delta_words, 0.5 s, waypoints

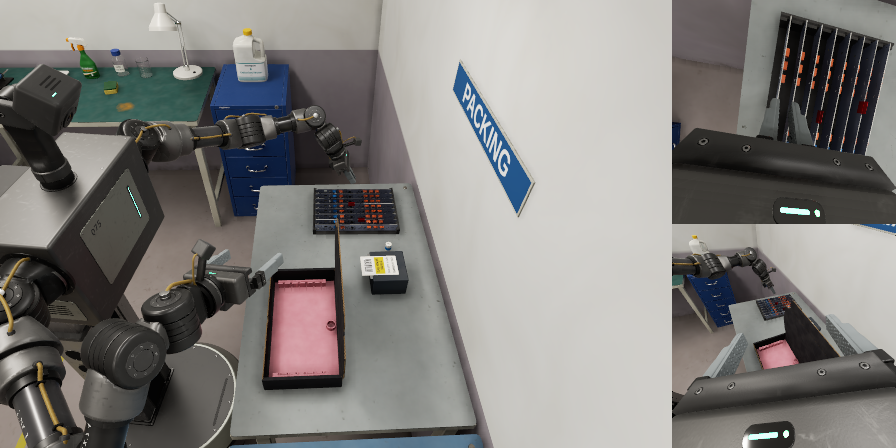R -152 606 500, 38 34 86, 92 -27 -29, 110. L 81 993 1219, 46 89 -2, -1 -2 -100, 14. Base. Camera 1086, 1 71 70, 100 -2 0

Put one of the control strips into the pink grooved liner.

R right 0 tipaway 0 L right 7 down 63 away 8 tipaway 1 ccw 2 tipleft 2 B500500500
